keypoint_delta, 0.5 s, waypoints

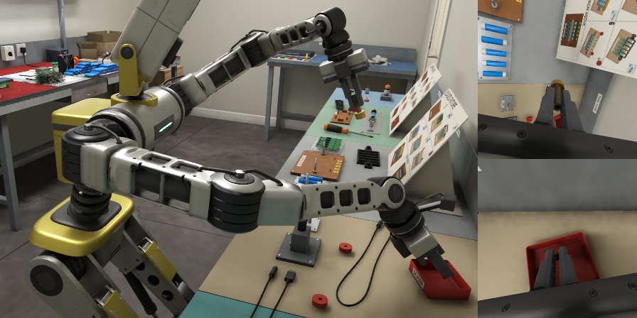R 423 480 734, 68 73 -3, -4 0 -100, 8. L 310 240 1105, 42 91 -8, 85 -42 -33, 11. Base. Camera 517, 2 35 94, 100 -5 0

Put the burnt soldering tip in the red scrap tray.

R500510501499500492500500507 L500500500490504504509495496 B500500500
